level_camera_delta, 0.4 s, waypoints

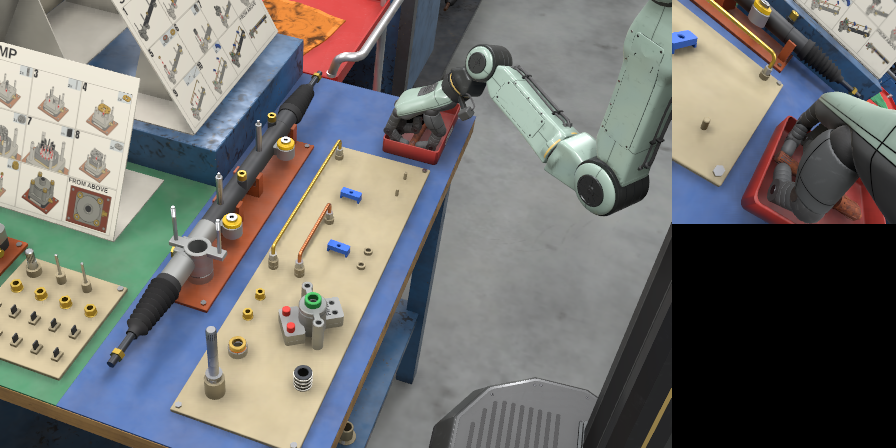R 214 1126 1468, 0 100 1, -94 -1 35, 3, tips 23 39 128, 25 68 131, 8 54 76, -13 52 68. Camera 2034, 3 68 74, 100 -5 0

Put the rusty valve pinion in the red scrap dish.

R500501500500500500502t500498500i500501500m500500501r500500500
